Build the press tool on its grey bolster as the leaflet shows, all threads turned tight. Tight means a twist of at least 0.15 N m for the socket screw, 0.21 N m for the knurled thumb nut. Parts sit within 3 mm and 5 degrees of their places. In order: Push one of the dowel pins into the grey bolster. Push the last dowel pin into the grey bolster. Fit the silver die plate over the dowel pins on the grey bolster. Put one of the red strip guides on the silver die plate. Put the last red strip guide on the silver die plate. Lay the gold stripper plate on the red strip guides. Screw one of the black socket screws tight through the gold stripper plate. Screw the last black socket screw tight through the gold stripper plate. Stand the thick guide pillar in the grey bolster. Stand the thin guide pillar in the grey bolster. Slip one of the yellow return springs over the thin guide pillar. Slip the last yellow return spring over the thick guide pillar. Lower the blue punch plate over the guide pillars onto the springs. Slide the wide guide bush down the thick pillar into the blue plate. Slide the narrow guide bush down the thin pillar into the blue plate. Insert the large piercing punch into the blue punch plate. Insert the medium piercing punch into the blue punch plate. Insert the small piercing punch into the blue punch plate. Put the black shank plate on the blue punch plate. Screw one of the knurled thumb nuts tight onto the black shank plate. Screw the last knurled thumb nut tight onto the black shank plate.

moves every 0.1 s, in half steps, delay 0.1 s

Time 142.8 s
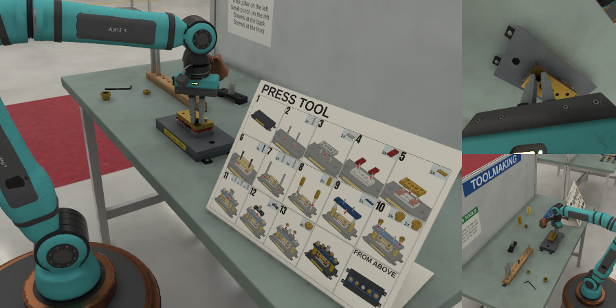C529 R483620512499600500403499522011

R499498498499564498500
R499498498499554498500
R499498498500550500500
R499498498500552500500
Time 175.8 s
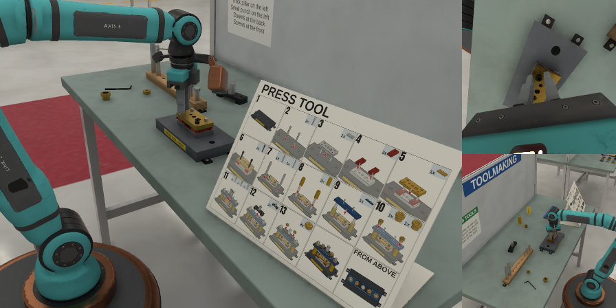C529 R472620528500600500520500598021

R500498498500356500500
R498498498500356500500
R499498497502356501500
R498498499503354499500
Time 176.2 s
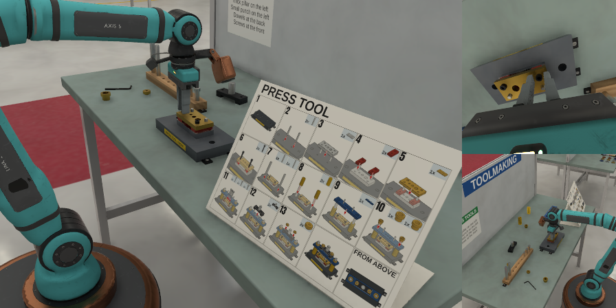C529 R472620528500600499444500583021

R499498499503354500500
R499498498500354500500
R499498498500356500500
R500498498500356500500
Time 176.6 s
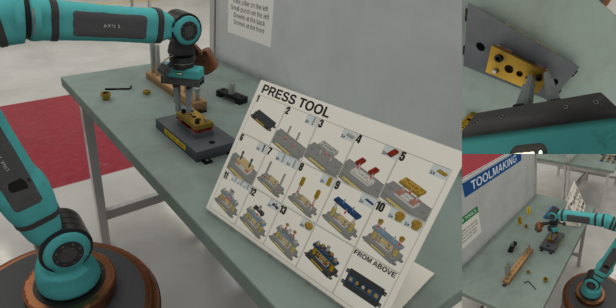C529 R472620528500600500401500516021

R498498498500356500500
R498498500500356500500
R498498499500356500500
R498498499500354500500
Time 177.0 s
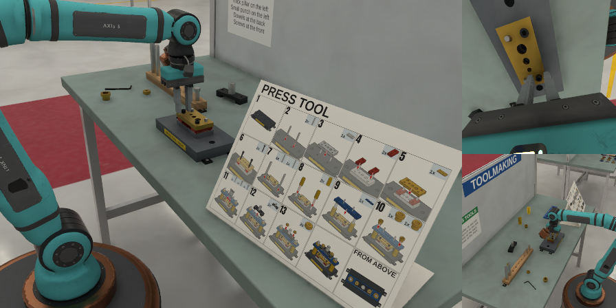C529 R472620528500600500420500440021

R499498499500354500500
R499498498498354501500
R499498498498356501480
R500498500500384500500
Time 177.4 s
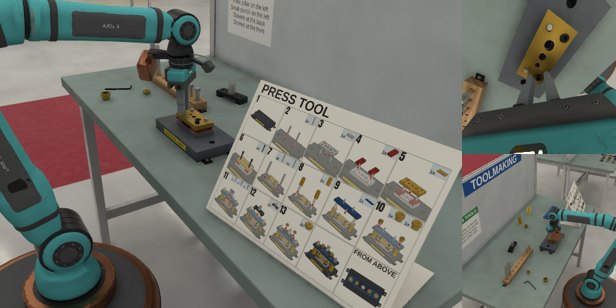C529 R472620528501600500488500401021

R500498500500428500500
R499498498500496500500
R499498497500562500500
R499498497500608500500
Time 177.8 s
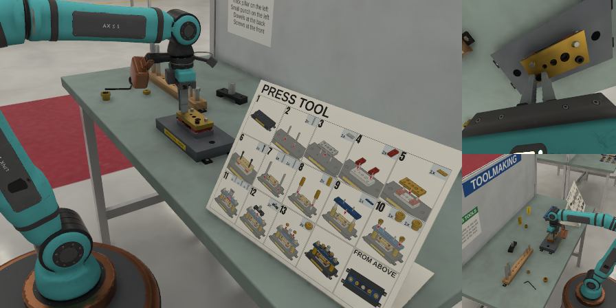C529 R472620528500600500534500406012

R499498498500632500500
R500498498500640500500
R500498498500644500500
R499498498500646500500
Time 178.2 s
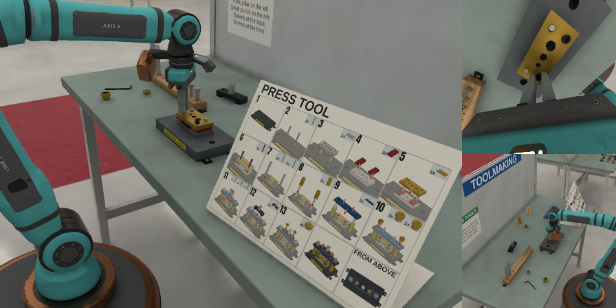C529 R472620528500600500471500404012

R499498498500646500500
R499498498500644500500
R500498497500644500500
R499498497500644500500
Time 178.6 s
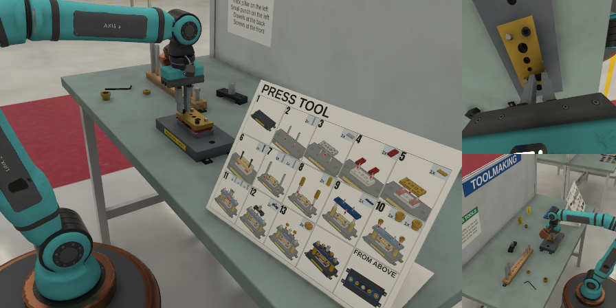C529 R472620528500600500411499454012

R499498498501646498500
R498498498500646498500
R500498498500646498500
R499498498500642500500
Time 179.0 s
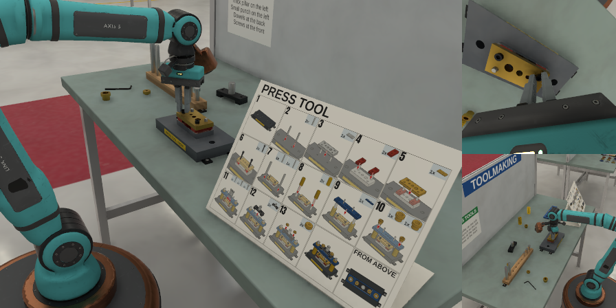C529 R472620528500600500405499533012

R499498498500618500500
R499498499499588499500
R498498499498566499500
R499498497498554499500
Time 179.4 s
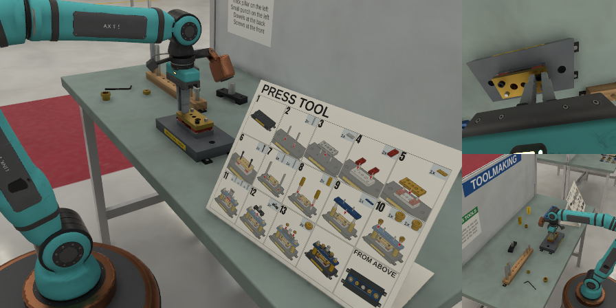C529 R472620528500600501448499585012

R499498497500550500500
R499498497500550500500
R499498497500570500500
R499498498500598500500
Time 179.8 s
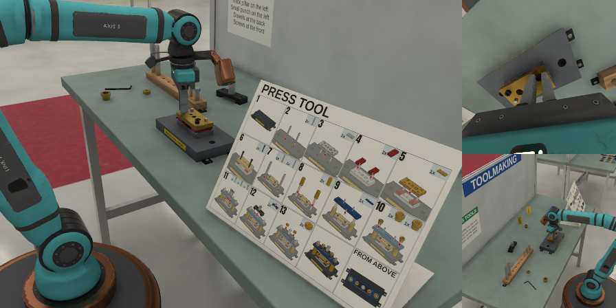C529 R472620528500600500475500597012

R498498498500624500500
R498498498500636500500
R500498498500642500500
R499498498500644500500
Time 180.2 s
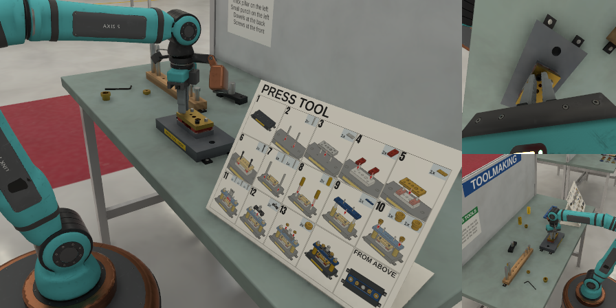C529 R472620528500600500534499594012

R499498498501644502500
R499498499501644501500
R498498499499644502500
R499498497499646502500
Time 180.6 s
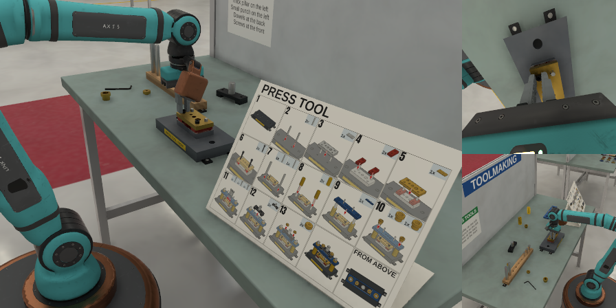C529 R472620528500600501591499541012

R498498498500646502500
R500498498500646500500
R500498498500634500500
R499498498500596500500
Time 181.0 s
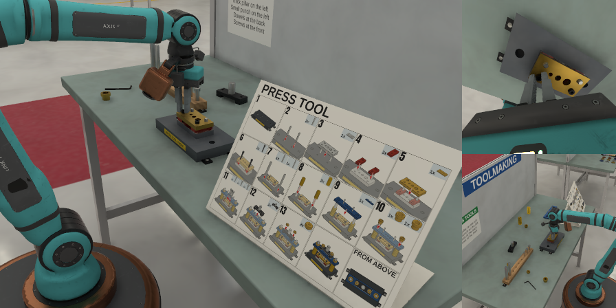C529 R472620528500600500593500462012

hold
hold
hold
hold
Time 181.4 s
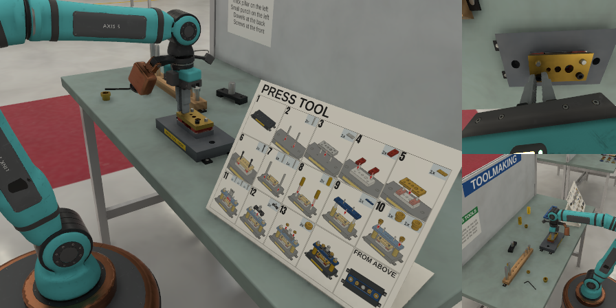C529 R472620528500600500570500428012

hold
R499498499500500500510
R499498499500492500508
R499498499500454500500
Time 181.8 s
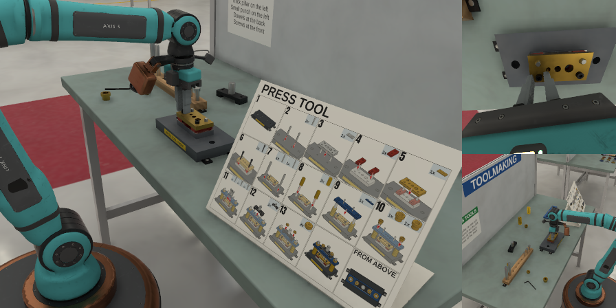C529 R472620528500600500569500428021

R499498499500410500500
R499498499500378500500
R499498498500362500500
R499498498500358500500
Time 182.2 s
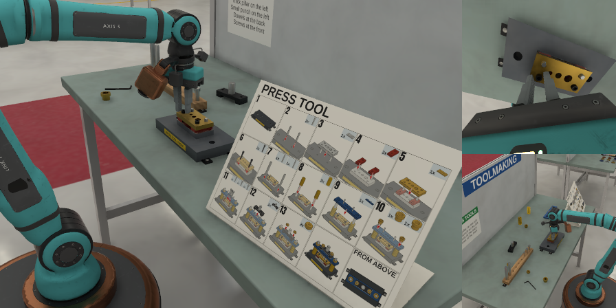C529 R472620528500600500594500467020

R500498498500356500500
R500498498500356500500
R498498500500356500500
R498498499500356500500
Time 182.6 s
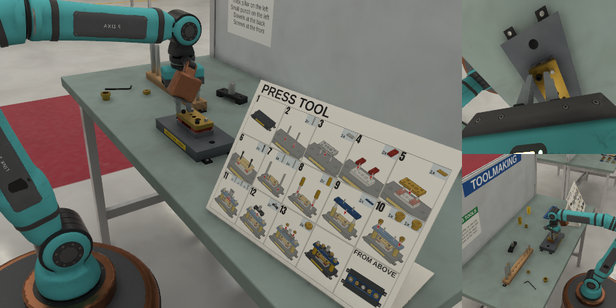C529 R472620528500600500589500545020

R498498499501354498500
R499498499501354499500
R499498498502354499500
R499498498500356500500
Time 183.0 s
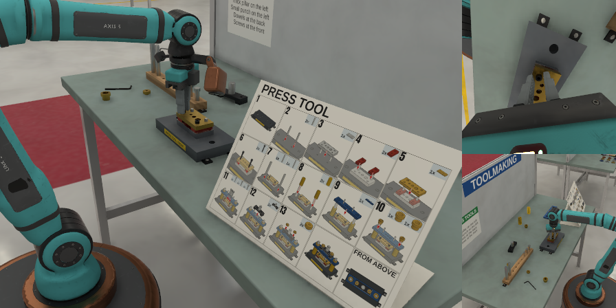C529 R472620528500600500530500596020

R500498498500356500500
R498498498500356500500
R498498498502356500500
R498498499502356501500
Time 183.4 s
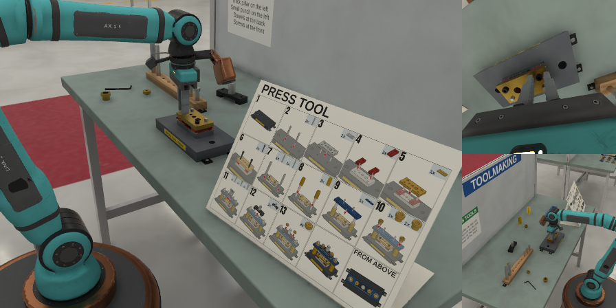C529 R472620528500600499452500588020

R498498499500356500500
R499498499500354500500
R499498498500354500500
R499498498500354500500
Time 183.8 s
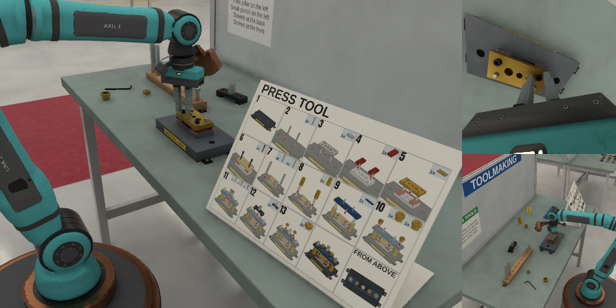C529 R472620528500600499404500526020

R500498498502356500500
R498498498502356502500
R499498498500356502500
R498500499500356500500
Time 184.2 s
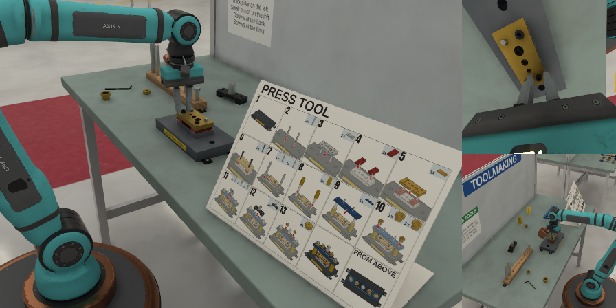C529 R472620528500600500414500449020

R500500500500354500500
R499498499500354500500
R499498498500354500500
R499498498500356500480
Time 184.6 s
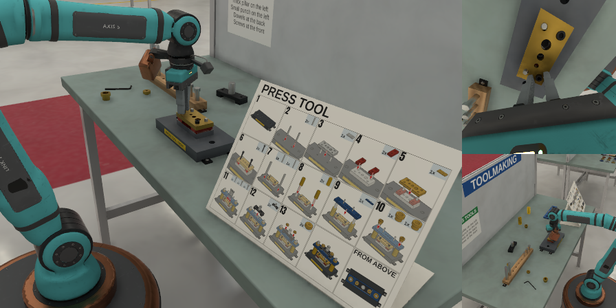C529 R472620528500600500478500403020

R500498498500384500500
hold
R499498498498496500500
R499498497498560499500
